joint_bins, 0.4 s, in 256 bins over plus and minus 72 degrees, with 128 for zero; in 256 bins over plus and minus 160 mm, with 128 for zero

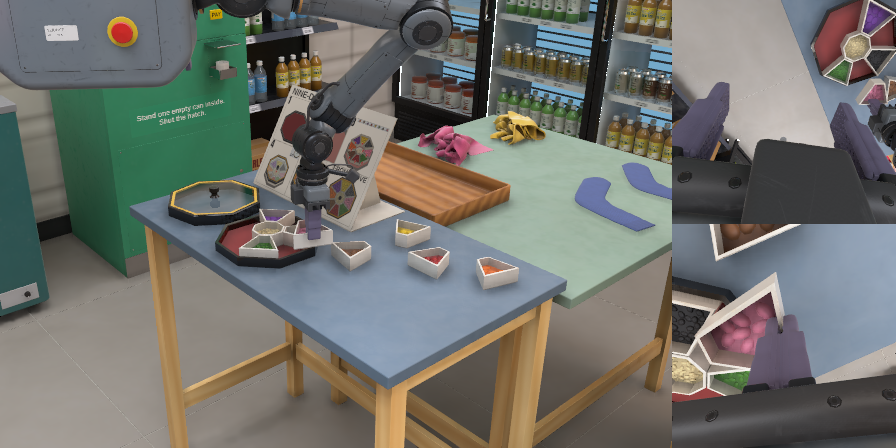R joints 16 82 -80 123 -34 -36 8, 161 -372 944, 0 1 -100, -98 -22 0, 2. L joints 129 -2 -109 116 -55 26 -151, 314 -63 1288, 0 0 -100, 0 -100 0, 94. Torso joints 655. Base. Camera -1350 -278 1674, 90 -9 -42, -10 -100 0

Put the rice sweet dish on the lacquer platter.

136 114 131 123 111 125 109 1 128 128 128 128 128 128 128 255 128 128 128 128
